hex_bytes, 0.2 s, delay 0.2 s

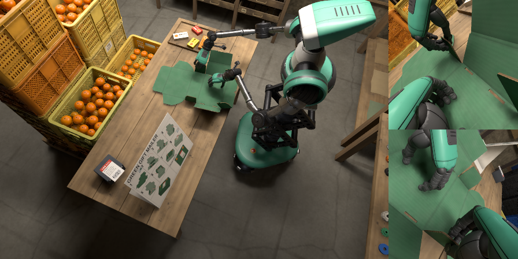R 57 1347 1175, -26 95 15, -27 8 -96, 0, tips 15 37 124, 21 53 125, 4 53 125, -13 51 122, -28 52 110. L 169 1392 1058, 0 100 1, 91 0 -42, 52, tips 14 -13 124, 22 -80 125, 4 -79 125, -13 -80 122, -27 -83 109. Base. Camera 1409, 1 89 46, 100 -1 0

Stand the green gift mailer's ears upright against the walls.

89D80576C80075F814FFF8008008007FF7F07F78008008008057EE7F78008008008008008008008008006D180F8028078008008007FC7F07FF800800800800800800800800800
